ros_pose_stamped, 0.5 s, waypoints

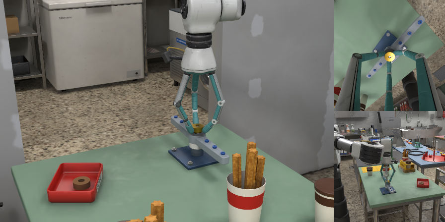R 420 -111 82, 0 0 -100, -95 -31 0, 26, tips 0 -19 199, 19 10 199, -16 8 199. Base. Camera 784 867 522, -26 -90 -36, -96 28 -1
pose: {position: {x: 0.4200, y: -0.1113, z: 0.0816}, orientation: {x: -0.811, y: 0.585, z: 0.000, w: 0.002}}
gripper: {position: 0.0257}
thumb: {thumb_x: 0.0000, thumb_y: -0.0191, thumb_z: 0.1992}
index: {index_x: 0.0185, index_y: 0.0097, index_z: 0.1993}
middle: {middle_x: -0.0156, middle_y: 0.0083, middle_z: 0.1991}
base: {forward: 0.0000, left: 0.0000, turn_left: 0.000}

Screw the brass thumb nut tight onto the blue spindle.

pose: {position: {x: 0.4197, y: -0.1119, z: 0.0816}, orientation: {x: -0.278, y: 0.961, z: -0.001, w: 0.002}}
gripper: {position: 0.0106}
thumb: {thumb_x: 0.0000, thumb_y: -0.0072, thumb_z: 0.1954}
index: {index_x: 0.0049, index_y: 0.0030, index_z: 0.1948}
middle: {middle_x: -0.0027, middle_y: 0.0021, middle_z: 0.1946}
